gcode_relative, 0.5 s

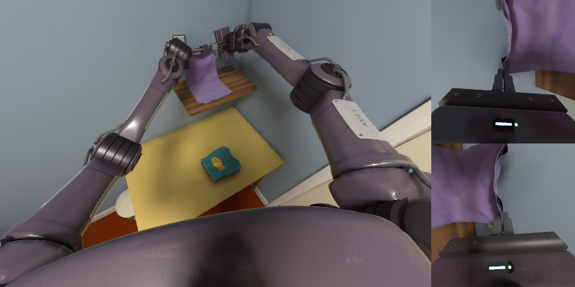R 880 -134 519, 80 44 -41, 36 20 91, 2. L 832 3 527, 91 -3 -41, -41 1 -91, 2. Base. Camera 130 -14 840, 54 -10 -84, -18 -98 0

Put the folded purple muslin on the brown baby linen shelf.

T1 G91 G1 X-6.9 Y-6.4 Z-16.6 A-0.4 B0.6 C0.0 S0.3
T2 G91 G1 X-7.3 Y-5.2 Z-17.7 A-0.4 B0.4 C3.8 S0.0
